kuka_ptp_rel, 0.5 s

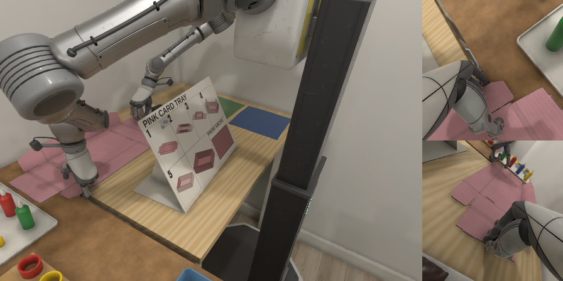R joints 57 27 -91 75 99 -29 -49, 578 -20 18, 0 0 -100, -2 100 0, 0, tips 17 43 133, 25 54 136, 7 54 135, -11 55 131. L joints 30 65 -78 103 57 -56 -126, 464 420 11, 53 1 -85, 85 1 53, 42, tips 12 -11 131, 16 -92 132, 7 -47 80, -11 -44 71. Torso joints 941. Base. Camera -196 785 630, 40 -74 -54, -86 -51 7

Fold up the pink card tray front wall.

R: PTP_REL {A1 0.01, A2 0.16, A3 -0.12, A4 0.30, A5 -0.17, A6 0.15, A7 0.23}
L: PTP_REL {A1 0.62, A2 1.37, A3 0.36, A4 2.02, A5 0.63, A6 -0.95, A7 0.39}
L: GRIP(42.0)
